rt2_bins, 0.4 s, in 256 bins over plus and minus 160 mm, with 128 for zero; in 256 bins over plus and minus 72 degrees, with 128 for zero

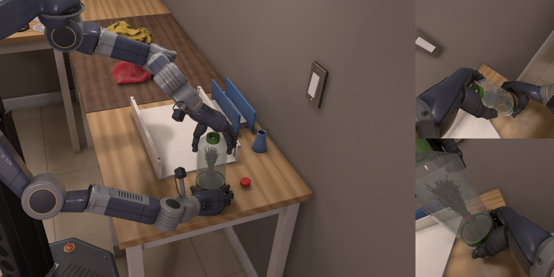R 566 173 39, -35 80 -49, 91 41 0, 90, tips 15 -4 125, 21 103 125, 4 101 126, -12 98 122, -27 96 107. L 565 175 196, 0 2 -100, -93 -36 0, 81, tips 17 0 125, 21 -95 126, 4 -98 125, -13 -95 121, -27 -95 107. Base. Camera 887 -700 939, -29 74 -61, 92 39 4

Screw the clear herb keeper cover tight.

0 128 128 128 128 128 128 56 128 128 128 128 128 128 128 128 128 128 128 128 128 128 128 122 129 128 127 128 50 82 128 122 126 128 133 128 128 131 128 129 132 129 128 130 129 128 128 128
